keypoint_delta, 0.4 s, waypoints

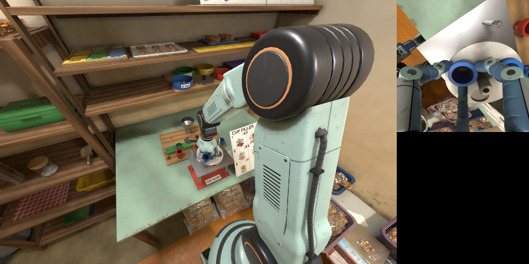R 37 566 400, -1 100 0, 58 1 82, 42, tips 0 -29 146, 25 14 146, -25 14 146. Base. Head -24 44. Camera 1576, 0 70 72, 100 0 0

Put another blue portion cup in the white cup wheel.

R500499500496499494504499505t500495500i503502500m496502500 B500500500 E501500
